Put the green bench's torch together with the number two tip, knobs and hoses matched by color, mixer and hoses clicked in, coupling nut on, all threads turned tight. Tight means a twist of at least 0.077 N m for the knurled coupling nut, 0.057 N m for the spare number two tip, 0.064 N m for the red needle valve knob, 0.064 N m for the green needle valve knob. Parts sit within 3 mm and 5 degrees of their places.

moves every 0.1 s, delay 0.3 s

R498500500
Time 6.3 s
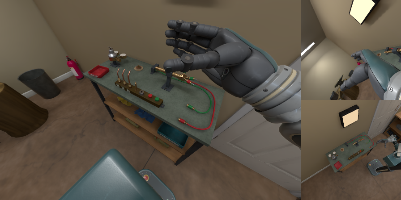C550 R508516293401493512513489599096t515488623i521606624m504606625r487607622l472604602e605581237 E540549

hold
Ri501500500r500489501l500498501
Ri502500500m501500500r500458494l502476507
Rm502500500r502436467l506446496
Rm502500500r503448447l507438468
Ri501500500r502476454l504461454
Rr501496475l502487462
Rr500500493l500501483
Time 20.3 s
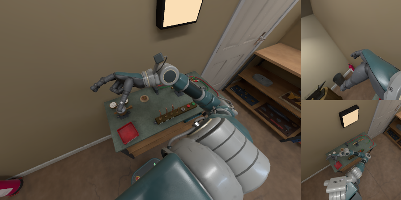C556 R464569297440529425420484558096t515488623i524605624m506606625r490540566l479539560e580603303 E465555

R513514495494498502500e517497478
R512513496494499502500e515496480
R511511497495500502500e514496481
R510509497496501502500e512496482
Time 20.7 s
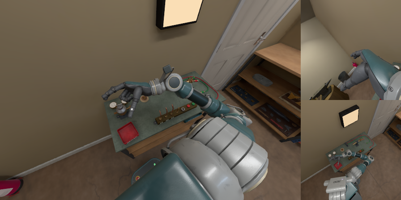C556 R471576295442520421418487556096t515488623i524605624m506606625r490540566l479539560e588603292 E465555

R508507497497501501500e510496486
R506506498497501501500e508496489
R505505498e506496491
R503503498499500501500e504498493
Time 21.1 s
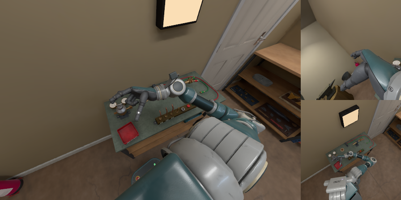C556 R476580294441512420419488558096t515488623i524605624m506606625r490540566l479539560e594600284 E465555

R501501498
R500501499499500500500
R499500499
hold
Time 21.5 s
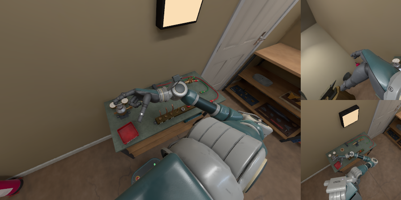C556 R478582294441509420420489558096t515488623i524605624m506606625r490540566l479539560e597599281 E465555

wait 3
R499500498
R498500497
hold
hold
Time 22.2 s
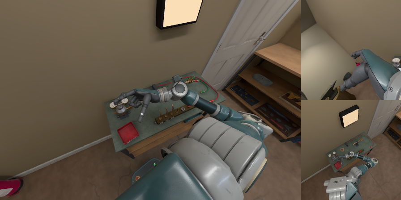C556 R478582294441509420420489559096t515488623i524605624m506606625r490540566l479539560e597599281 E465555

hold
R500500500501500500500
R500503503503502499500
R501509509507505499500e499505492
R502516516513508498500e497510486
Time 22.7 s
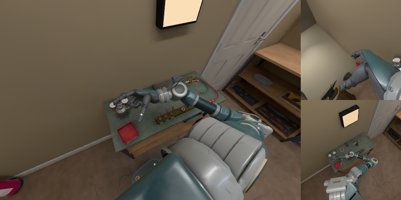C556 R478582293441509420420489558096t515488623i524605624m506606625r490540566l479539560e597599281 E465555

R505523525517511496500e496513482
R509530533521514494500e495515478
R515536540523516491500e494517474
R523542545525518488500e493517470
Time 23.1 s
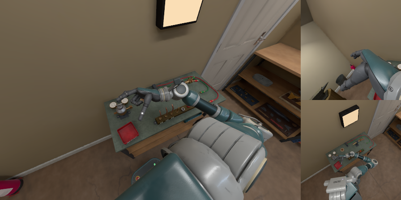C556 R479586298436518426424484562096t515488623i524605624m506606625r490540566l479539560e597601278 E465555

R533547549525520484500e492516467
R544551549523521480500e491515465
R554554546521521476500e489514464
R563555540518520473500e488512465
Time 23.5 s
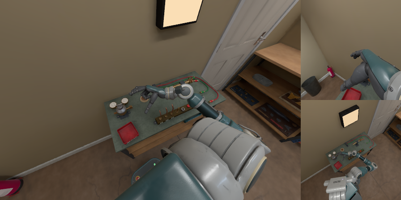C556 R487606319425552458438469572096t515488623i524605624m506606625r490540566l479539560e594607267 E465555

R570553531514518472500e488510466
R573549521510517473500e489507468
R570543511506515474500e489505471
R563536503503512477500e490504476
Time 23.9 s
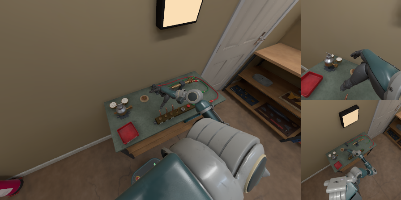C556 R512631339443582497449468580096t515488623i524605624m506606625r490540566l479539560e590614252 E465555

R552528498501509481500e492503481
R538519496500507486500e494502487
R522511497500504491500e497501493
R508504498
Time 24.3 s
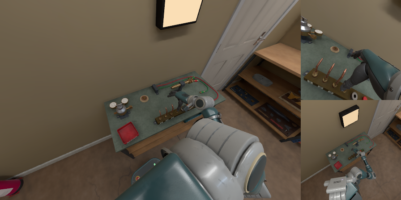C556 R543649344476596512456479587096t515488623i524605624m506606625r490540566l479539560e585616240 E465555

hold
hold
hold
hold
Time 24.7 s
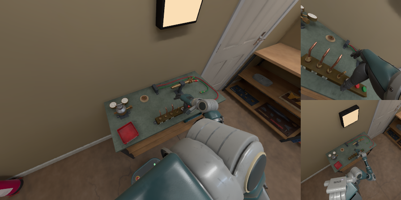C556 R552653343488598513459483589096t515488623i524605624m506606625r490540566l479539560e583617236 E465555

hold
R498499501
hold
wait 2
R501507500t500505501i500492501m500495500
